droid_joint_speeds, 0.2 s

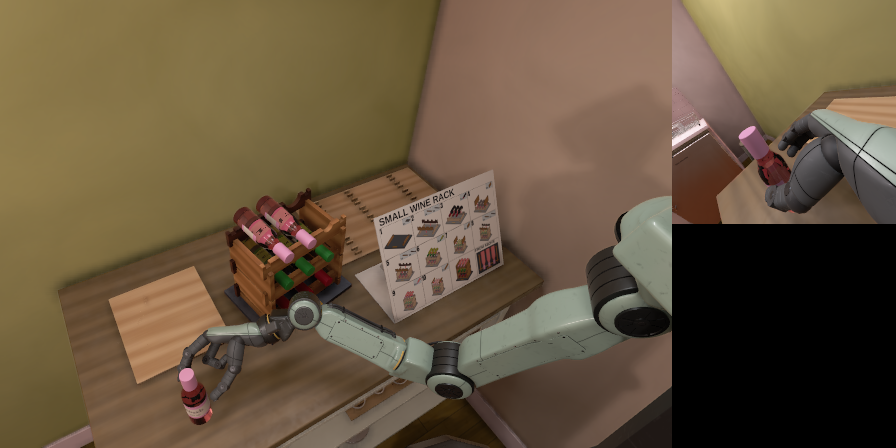R joints -58 23 87 40 -55 29, 300 683 107, -61 62 -50, 71 70 0, 60, tips 19 17 148, 31 96 150, 8 96 150, -13 48 80. Torso joints 632. Base. Camera -182 585 1012, 68 -24 -70, -28 -96 6

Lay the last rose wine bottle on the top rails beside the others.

[-0.09, 0.02, -0.10, -0.04, 0.12, 0.01, 0.48, 0.000, 0.000, 0.000, 0.000, 0.000, 0.000, 0.000, 0.000, 0.000, 0.000, 0.000, 0.000, 0.000, 0.000, 0.000, 0.00]
